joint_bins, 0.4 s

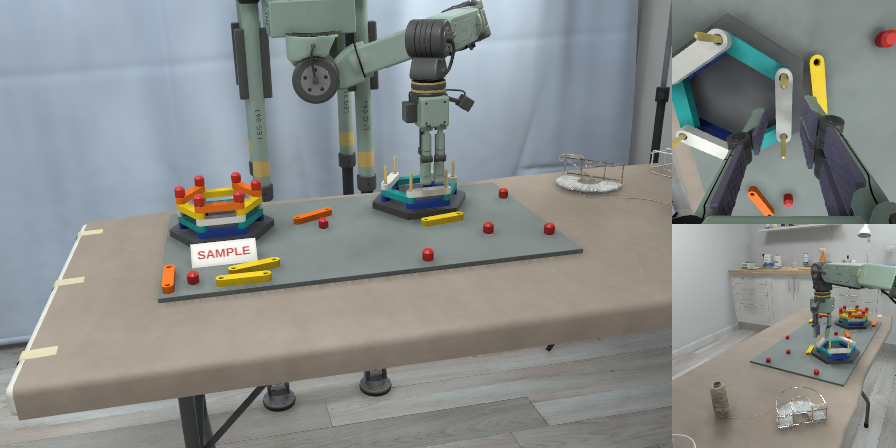R joints -79 107 83 115 72 89 -126, 635 145 97, 0 0 -100, 100 -1 0, 33. Torso joints 550. Base. Camera 1828 -242 470, -92 16 -36, 18 98 -4

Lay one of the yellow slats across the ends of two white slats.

147 136 129 101 120 134 120 70 128 128 128 128
